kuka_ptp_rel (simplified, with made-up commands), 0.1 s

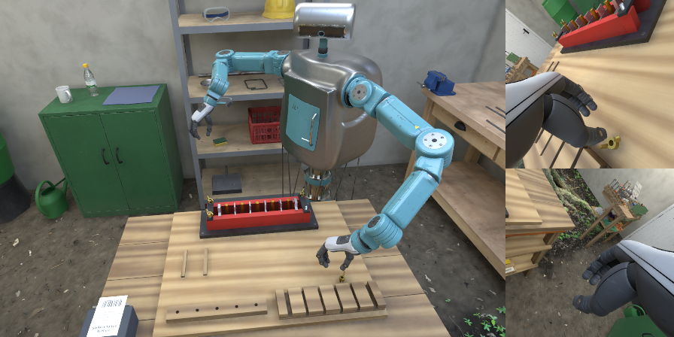R joints 87 63 -90 125 49 -70 69, 465 -250 1057, 0 0 -100, 100 0 0, 30, tips 15 24 124, 21 69 125, 4 70 125. L joints 33 81 -56 76 132 -53 -88, 378 502 920, 1 0 -100, -55 84 -1, 32, tips 15 -23 125, 22 -70 126, 4 -70 126. Torso joints 395. Base. Camera 911 941 1716, -42 -72 -56, -85 52 -3

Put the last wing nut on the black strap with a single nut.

L: PTP_REL {A1 -0.11, A2 -0.80, A3 0.14, A4 -2.34, A5 0.24, A6 -1.61, A7 -2.27}
L: GRIP(32.5)
